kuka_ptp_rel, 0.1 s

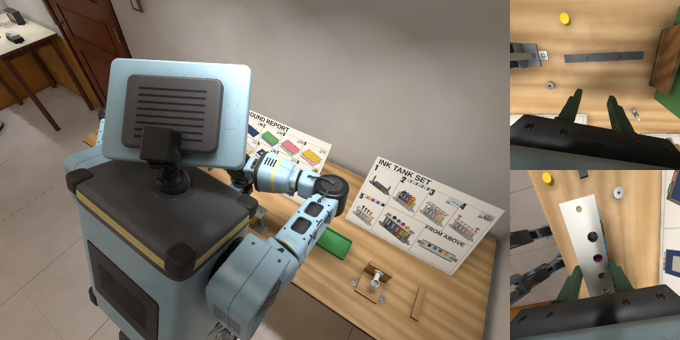R joints 105 10 -98 111 81 -84 11, 346 25 136, -1 0 -100, 100 1 -1, 47. L joints 93 60 -87 117 76 -82 45, 418 279 113, 0 -1 -100, 23 97 -1, 46. Torso joints 449. Base. Camera -100 -359 1037, 52 37 -77, 58 -82 -1

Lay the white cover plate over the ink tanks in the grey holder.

R: PTP_REL {A1 -0.65, A2 -0.25, A3 -0.48, A4 -0.76, A5 -0.70, A6 0.43, A7 -0.34}
R: GRIP(30.1)
